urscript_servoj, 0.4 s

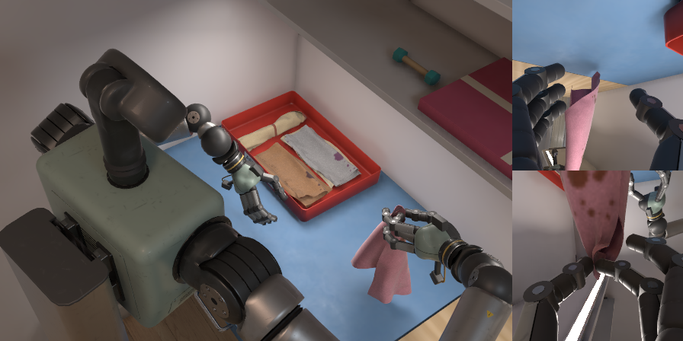R joints -2 71 12 109 -56 37 -39, 506 -297 379, 35 87 -35, -93 37 0, 0, tips 0 -13 146, 23 38 147, 0 5 142, -23 38 147. L joints 21 35 -29 111 -69 -17 -45, 475 39 159, 19 -71 -68, 97 26 0, 70, tips 0 45 145, 23 -42 147, 0 -43 147, -23 -43 147. Torso joints 840. Base. Camera -284 -606 1349, 50 47 -73, 69 -73 1
servoj([-0.0400, 1.2392, 0.2141, 1.8951, -0.9797, 0.6444, -0.6788]) # right
rq_move(255) # right
set_thumb([0.000, -0.013, 0.146]) # right
set_index([0.023, 0.038, 0.147]) # right
set_middle([0.000, 0.005, 0.142]) # right
set_ring([-0.023, 0.038, 0.147]) # right
servoj([0.3592, 0.6190, -0.5140, 1.9355, -1.1976, -0.3050, -0.7811]) # left
rq_move(114) # left
set_thumb([0.000, 0.045, 0.145]) # left
set_index([0.023, -0.042, 0.147]) # left
set_middle([0.000, -0.043, 0.147]) # left
set_ring([-0.023, -0.043, 0.147]) # left
set_torso([0.840])
set_base([0.000, 0.000, 0.0000])

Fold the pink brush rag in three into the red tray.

servoj([-0.0701, 1.2441, 0.2381, 1.8609, -0.9906, 0.6711, -0.7034]) # right
set_thumb([0.000, -0.008, 0.144]) # right
set_middle([0.000, -0.002, 0.138]) # right
servoj([0.3601, 0.6189, -0.5145, 1.9351, -1.1986, -0.3056, -0.7801]) # left
rq_move(113) # left
set_thumb([0.000, 0.044, 0.145]) # left
set_index([0.023, -0.043, 0.147]) # left
set_ring([-0.023, -0.042, 0.147]) # left
set_base([0.000, 0.000, 0.0001])
